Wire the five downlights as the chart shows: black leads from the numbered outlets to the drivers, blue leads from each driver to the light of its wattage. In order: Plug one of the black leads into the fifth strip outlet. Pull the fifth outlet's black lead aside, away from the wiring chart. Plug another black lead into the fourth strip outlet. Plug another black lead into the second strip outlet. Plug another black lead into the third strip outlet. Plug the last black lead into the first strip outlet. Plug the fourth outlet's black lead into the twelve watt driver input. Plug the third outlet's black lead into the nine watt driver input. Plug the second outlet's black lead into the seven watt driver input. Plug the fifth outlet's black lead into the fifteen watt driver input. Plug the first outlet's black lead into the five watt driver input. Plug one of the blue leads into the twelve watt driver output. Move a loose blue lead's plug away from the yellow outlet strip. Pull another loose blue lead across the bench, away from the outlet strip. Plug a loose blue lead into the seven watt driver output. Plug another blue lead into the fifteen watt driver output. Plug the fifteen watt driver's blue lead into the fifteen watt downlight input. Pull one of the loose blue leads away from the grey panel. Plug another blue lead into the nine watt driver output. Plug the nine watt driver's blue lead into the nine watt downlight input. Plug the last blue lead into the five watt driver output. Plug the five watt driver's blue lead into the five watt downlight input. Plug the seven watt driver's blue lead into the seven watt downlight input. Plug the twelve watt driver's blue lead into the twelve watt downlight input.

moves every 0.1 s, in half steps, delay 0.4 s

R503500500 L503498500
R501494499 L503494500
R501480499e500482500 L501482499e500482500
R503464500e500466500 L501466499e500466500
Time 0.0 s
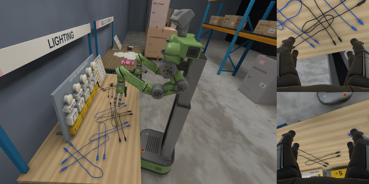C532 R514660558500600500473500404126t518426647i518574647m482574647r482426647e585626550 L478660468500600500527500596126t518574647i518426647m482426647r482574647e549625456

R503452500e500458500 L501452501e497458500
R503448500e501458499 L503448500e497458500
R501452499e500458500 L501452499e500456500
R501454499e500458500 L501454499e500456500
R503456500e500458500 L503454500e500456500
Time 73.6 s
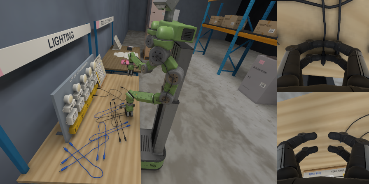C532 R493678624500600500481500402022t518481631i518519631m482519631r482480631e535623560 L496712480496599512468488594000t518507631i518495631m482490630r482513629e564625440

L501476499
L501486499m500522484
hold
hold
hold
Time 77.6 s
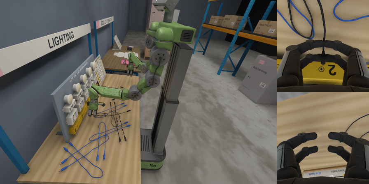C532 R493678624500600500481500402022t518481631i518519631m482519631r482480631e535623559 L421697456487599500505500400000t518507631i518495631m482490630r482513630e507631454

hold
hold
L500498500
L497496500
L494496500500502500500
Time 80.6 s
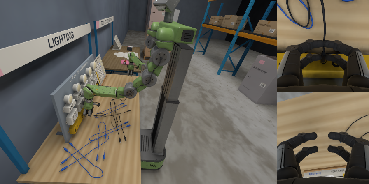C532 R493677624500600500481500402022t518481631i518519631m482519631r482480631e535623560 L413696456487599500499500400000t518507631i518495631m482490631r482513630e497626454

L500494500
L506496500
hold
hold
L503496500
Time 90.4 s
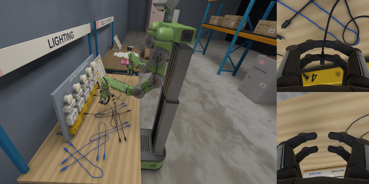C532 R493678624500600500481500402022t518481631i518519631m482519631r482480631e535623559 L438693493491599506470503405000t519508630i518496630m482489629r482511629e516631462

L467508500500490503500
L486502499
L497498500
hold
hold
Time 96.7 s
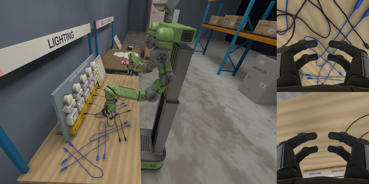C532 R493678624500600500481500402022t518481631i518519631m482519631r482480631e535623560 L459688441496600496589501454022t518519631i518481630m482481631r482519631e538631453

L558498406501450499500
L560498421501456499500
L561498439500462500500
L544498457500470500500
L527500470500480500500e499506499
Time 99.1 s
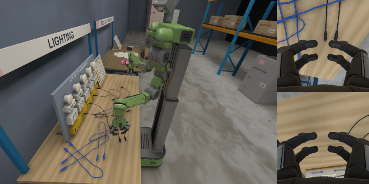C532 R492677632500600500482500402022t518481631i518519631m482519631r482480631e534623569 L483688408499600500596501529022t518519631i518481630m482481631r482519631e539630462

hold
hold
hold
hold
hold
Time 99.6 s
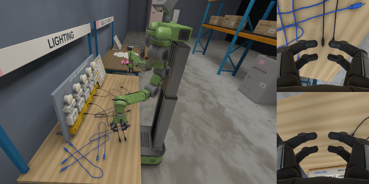C532 R492677635500600501482501402022t518481631i518519631m482519631r482480631e534623573 L483688411499600501596501529022t518519631i518481630m482481631r482519631e539630465

hold
L492520483503500494500
L485540478505500487500
L493554490505500485500
L505560506503500489500
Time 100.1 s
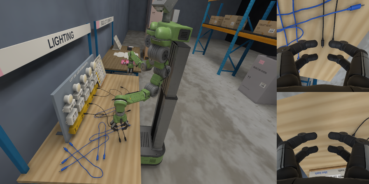C532 R492678638500600500482499402022t518481631i518519631m482519631r482480631e534623573 L483687414499600500596501529022t518519631i518481630m482481631r482519631e539630466

L511550512502500493500
L512532510
L510514505
L506504500500500500500
hold
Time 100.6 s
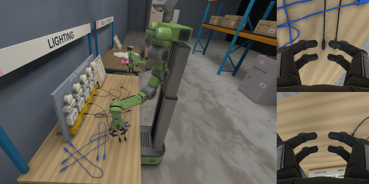C532 R492677636500600500482500402022t518481631i518519631m482519631r482480631e534623573 L482699411509600504595490529022t518519631i518481630m482481631r482519631e533631460

hold
hold
hold
L501508501
L501518504
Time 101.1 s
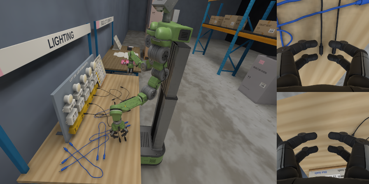C532 R492677637500600500482500402022t518481631i518519631m482519631r482480631e534623573 L483703412511599504595488529022t518519631i518481630m482481631r482519631e534632461

L501524504
L501526501
L500524500499500501500
L501522501
L501518501
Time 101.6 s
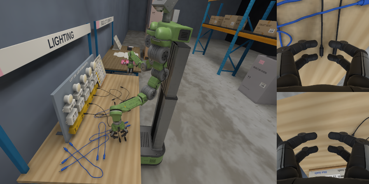C532 R492678637500600500482500402022t518481631i518519631m482519631r482480631e534623573 L483705413511599504595488529022t518519631i518481630m482481631r482519631e534633461

L503514500
L501506499
hold
hold
Lt500495500i500505500m500505500r500495500
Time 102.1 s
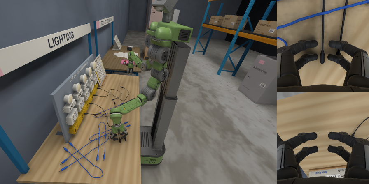C532 R492678637500600500482500402022t518481631i518519631m482519631r482480631e534623573 L483712413511599504595489529022t518519631i518481630m482481631r482519631e533634461

L503502500
Lr500495500
Lt500497500i500505500m500505500r500495500
Lt500497500i500505500m500505500r500495500
L503502500500500500500t500497500i500505500m500505500r500496500
Lt500496500i500505500m500499500r500501500
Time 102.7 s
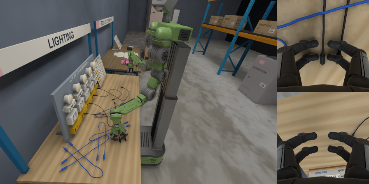C532 R492678637500600500482500402022t518481631i518519631m482519631r482480631e534623573 L483712413511599503595489529016t518516631i518484630m482484631r482516631e533634460

Lt500496500i500505500
Lt500496500i500505501
Lt500496500i500505500
L500502500t500495500i500505500
Lt500495499i500506499
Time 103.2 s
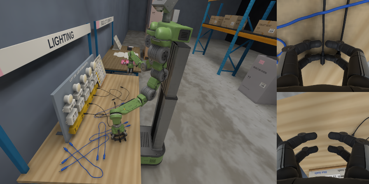C532 R492678637500600500482500402022t518481631i518519631m482519631r482480631e534623573 L483712413511599503595489529005t518511631i518490630m482488631r482513631e533634460

Lt500496497i500506497m500505498r500496499
Lt500490492i500514490m500514492r500487493
Lt500485488i500522483m500521487r500479487
L503502500t500483487i500524481m500522485r500478485
L503496500i500523482m500521486r500479486
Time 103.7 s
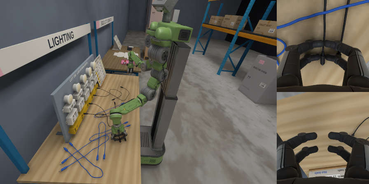C532 R492678637500600500482500402022t518481631i518519631m482519631r482480631e534623573 L483712413511599503595489529000t518508633i518494632m482486631r482514630e533634460

L501488501
L500480500
L500474500
L500472500
L501472499
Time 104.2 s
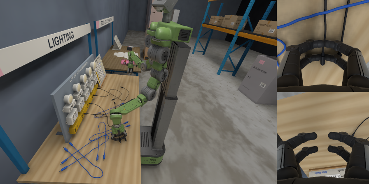C532 R492678637500600500482500402022t518481631i518519631m482519631r482480631e534623573 L483713413511599503595489529000t518507632i518495631m482489629r482511629e533634461

L501478499
hold
hold
hold
hold
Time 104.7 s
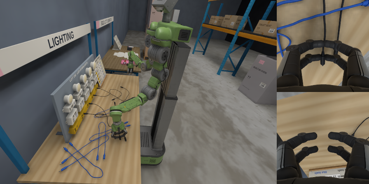C532 R492678637500600500482500402022t518481631i518519631m482519631r482480631e534623573 L483706413511599503595489529000t518507632i518495631m482489629r482511629e534633461

L503476500500506500500
L501450501499518501500
L491432505497536503500
L478426509497552503500i500523482
L461444511496562504500
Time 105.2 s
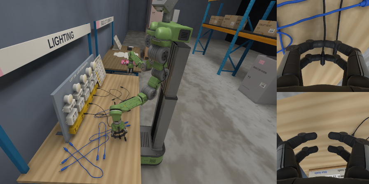C532 R492678637500600500482500402022t518481631i518519631m482519631r482480631e534623573 L483705413511599503595489529000t518507632i518495631m482489629r482511629e534632461

L448470512496566504500
L443492512496566504500
L437504511498566504500
L434508511500566506500
L434508511498566507500
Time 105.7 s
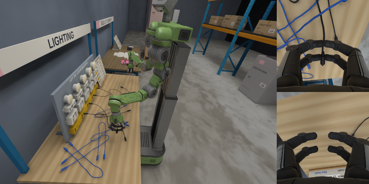C532 R492678637500600500482500402022t518481631i518519631m482519631r482480631e534623573 L478689415508600496599492492000t518507632i518495631m482489629r482511629e535630463

L434508511500566508500
L433510510500564508500
L427512509501564507500
L419514506501564507500
L406518504502560509500
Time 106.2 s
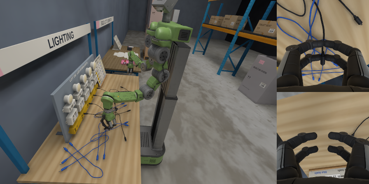C532 R492678637500600500482500402022t518481631i518519631m482519631r482480631e534623573 L460689418500600491575494435000t518507632i518495631m482489629r482511629e528631460

L400522500504554507500
L405520497503542506500
L419518498501528504500
L443512497500516503500m500521486
L466506498500508503500
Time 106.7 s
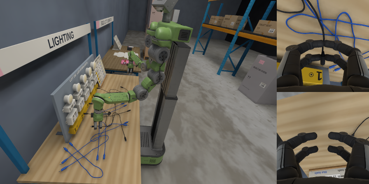C532 R492678637500600500482500402022t518481631i518519631m482519631r482480631e534623573 L438694421489599496525498403000t518507632i518495631m482489629r482511629e515631455

L486502499
L497500500500500503500
L503498500
hold
hold
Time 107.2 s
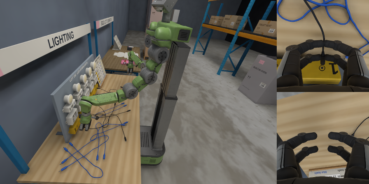C532 R491678637500600500482500402022t518481631i518519631m482519631r482480631e534623573 L418698420487599500500500400000t518507632i518495631m482489629r482511629e497624449

hold
L497500500
L493500501
L492498500
L493498498
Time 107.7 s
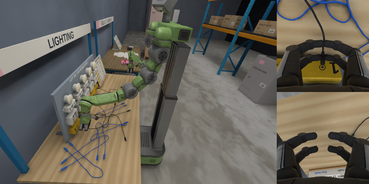C532 R492677637500600500482500402022t518481631i518519631m482519631r482480631e534623573 L417699420486599500500500400000t518507632i518495631m482489629r482511629e497624449

L494498500
L496498501
L494492500
L494488500
L492486500
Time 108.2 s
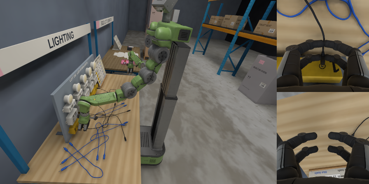C532 R492678637500600500482500402022t518481631i518519631m482519631r482480631e534623573 L415699420486599500500500400000t518507632i518495631m482489629r482511629e495623448

L490484498
L487486498r500478485
L483488499
L482486501m500522485
L480484499
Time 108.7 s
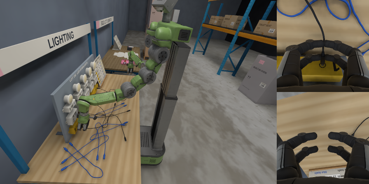C532 R492677637500600500482500402022t518481631i518519631m482519631r482480631e534623573 L415698420487599500500500400000t518507632i518495631m482489630r482511630e494622448

L477484499
L476484500
L484488501i500524481
L489488499
L492490500
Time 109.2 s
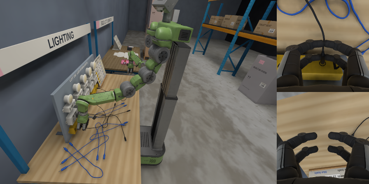C532 R492677637500600500482500402022t518481631i518519631m482519631r482480631e534623573 L413697420487599500500500400000t518507632i518495631m482489630r482511630e491620447

L496494498
L500494500
L503496500
L503496500
hold
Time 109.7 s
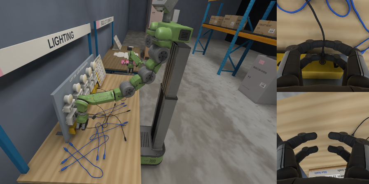C532 R492677636500600500482500402022t518481631i518519631m482519631r482480631e534623573 L413697420487599500500500400000t518507632i518495631m482489630r482512630e492621447

hold
L503498500t500485488i500522483m500521486r500479486
Lt500493493i500511491m500512492r500488492
Lt500505498i500495498m500499498r500501498
Lt500511499i500486499m500492500r500507500
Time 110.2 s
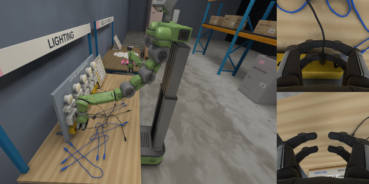C532 R492678637500600500482500402022t518481631i518519631m482519631r482480631e534623573 L413697420486599500500500400000t518507632i518495631m482489630r482512630e493621448

Lt500512500i500484500m500491500r500508500
Li500486501m500491501r500508501
Lt500503500i500495501m500496501r500503501
Lm500499500
L503492500t500499500i500502500m500501500r500499500
L508486500
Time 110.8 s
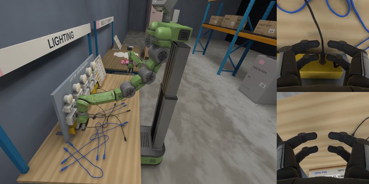C532 R492678637500600500482500402022t518481631i518519631m482519631r482480631e534623573 L413697420486599500500500400020t518518631i518483630m482482630r482518630e493621448

L533484500500498500500i500501500
L559484503e555532515
L587478507501496499500e577542525
L603476517500492497500
L598480546500488497500
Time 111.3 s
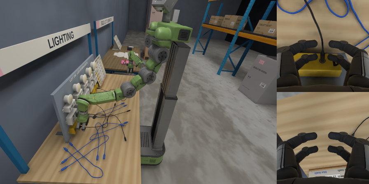C532 R492678637500600500482500402022t518481631i518519631m482519631r482480631e534623573 L414695420486599500500500400023t518519631i518481631m482480631r482519631e494622448

L580486576502484496500
L552494599500482494500
L529500612500480494500
L520502617503480494500
L520502617504480496500
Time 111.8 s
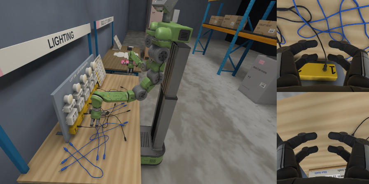C532 R492677637500600500482500402022t518481631i518519631m482519631r482480631e534624573 L438690427486599499508500400022t518519631i518481631m482481631r482519631e515631456

L520504617504482496500
L520502617503482494500
L519502618502480496500
L519502618503480497500
L519504618504480496500
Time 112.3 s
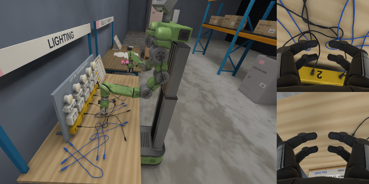C532 R492678637500600500482500402022t518481631i518519631m482519631r482480631e534624573 L445690458491600497527499404022t518519631i518481631m482481631r482519631e528633465

L519502618504480496500
L519502618504480496500
L519500618506482497500e476496530
L519500618506482497500e473496536
L520502617504480496500e468490542
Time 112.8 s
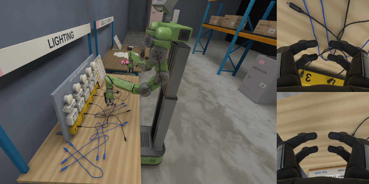C532 R492678637500600500482500402022t518481631i518519631m482519631r482480631e534624573 L450690490495600496544499410022t518519631i518481631m482481631r482519631e528631469

L517506617504480496500e468486548
Re500498500 L518516611504480499500e468490551
L514538587504482499500
L510554558504486499500
L507550529504492499500
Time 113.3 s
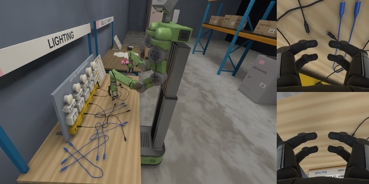C532 R492678637500600500482500402022t518481631i518519631m482519631r482480631e534624573 L455691522498600498560499420022t518519631i518481631m482481631r482519631e521629478

L504534510503496500500
L503518500503498500500
hold
L501500499
hold
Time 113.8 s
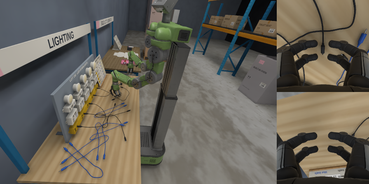C532 R492678637500600500482500402022t518481631i518519631m482519631r482480631e534624573 L457702539500600499569499428022t518519631i518481631m482481631r482519631e515628489

L501500499
L503508497
L502518496500502500500
L502526496
L503528497501502501500
L501524499
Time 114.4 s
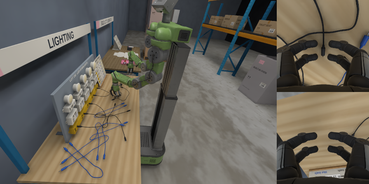C532 R492678637500600500482500402022t518481631i518519631m482519631r482480631e534624573 L457704539500600500570500428022t518519631i518481631m482481631r482519631e514628489

L503520497
L501516499
L501512499
L501506499
hold
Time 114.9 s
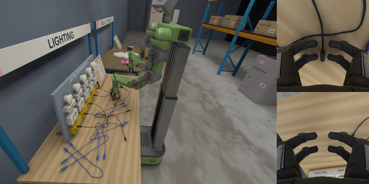C532 R492678637500600500482500402022t518481631i518519631m482519631r482480631e534624573 L457710539500600500569500427022t518519631i518481631m482481631r482519631e514629489

hold
Lt500496500i500505500m500505500r500495500
hold
Lt500496500m500505500
Lt500497500i500505500m500505500r500495500
Li500505500m500505500r500496500
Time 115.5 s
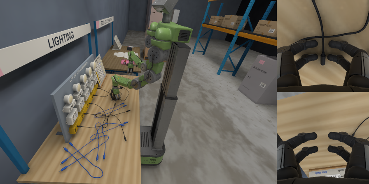C532 R492678637500600500482500402022t518481631i518519631m482519631r482480631e534624573 L457713539499600500569501427022t518519630i518481630m482481630r482519630e513629490

Lt500497500m500505500r500496500
Lt500497500i500505500m500499500r500501500
Lt500496500i500505500m500499500
Lt500496500
Lt500496500i500505500
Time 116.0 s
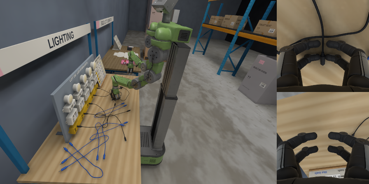C532 R492678637500600500482500402022t518481631i518519631m482519631r482480631e534624573 L457713539499600500569501427010t518514630i518488630m482487631r482513630e513629489

Lt500496500i500505500
Lt500496500
Lt500501500i500501500m500501500
Lt500495496i500510494m500510495r500491495
Lt500489492i500518487m500518489r500482490
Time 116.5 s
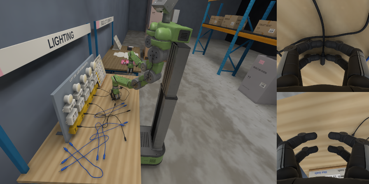C532 R492678637500600500482500402022t518481631i518519631m482519631r482480631e534624573 L457713539499600500569501427001t518510630i518493630m482487631r482514630e513629489

Lt500485489i500522482m500522484r500477485
L503498497i500521484m500521486r500479487
L501488499t500487491
L500480500i500519486
L500474500
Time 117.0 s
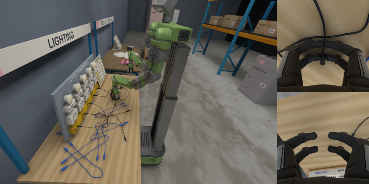C532 R492678637500600500482500402022t518481631i518519631m482519631r482480631e534624573 L457713539499600500569501427000t518509630i518495630m482489630r482512629e513629489

L500470500t500487491i500520486
L501472499
L501478499
Lr500479487
Lt500486491
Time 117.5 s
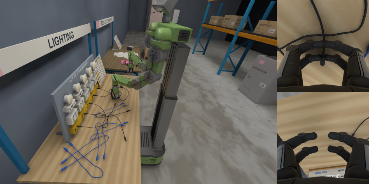C532 R492678637500600500482500402022t518481631i518519631m482519631r482480631e534624573 L457710539499600500569501427000t519507629i518496629m482489629r482512629e514629489

L503500497
Li500520485
L501486499500504500500m500521487
L503462500499508501500
L506438513498520504500
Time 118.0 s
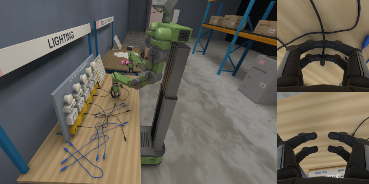C532 R492678637500600500482500402022t518481631i518519631m482519631r482480631e534624573 L457705539499600500569501427000t519507629i518496629m482489629r482512629e514628489

L510418537497538506500
L514416566495552507500
L514428590494560508500
L516446594494560508500
L514456587495556510500
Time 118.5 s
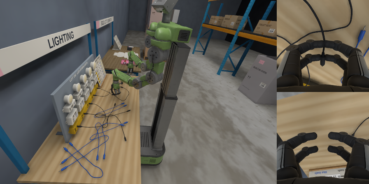C532 R492678637500600500482500402022t518481631i518519631m482519631r482480631e534624573 L458693543497600499556501417000t519507630i518496629m482489629r482512629e516626490

L513468567500544508500
L509476543501528504500
L506486522501516501500
L504494507
L501498499501502501500
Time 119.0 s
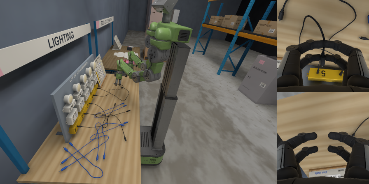C532 R492678637500600500482500402022t518481631i518519631m482519631r482480631e534624573 L461680564488599498510499401000t519507630i518496629m482489629r482512629e514620501

L501498499
hold
hold
hold
B501499500
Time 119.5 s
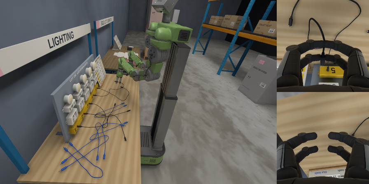C532 R492678637500600500482500402022t518481631i518519631m482519631r482480631e534624573 L462677569486599500500500400000t519507630i518496629m482489629r482512629e514618505

B502498500
B504497500
B505497500
B506496500
B507496500
B508495500
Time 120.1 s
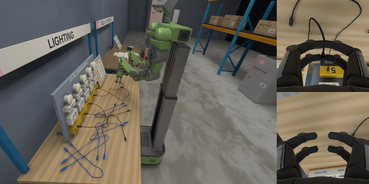C532 R491677637500600500482500402022t518481631i518519631m482519631r482480631e534624573 L461677569486599500500500400000t519507630i518496629m482489629r482512629e513619505

B508495500
B508494500
B508494499
B508494499
B508495500
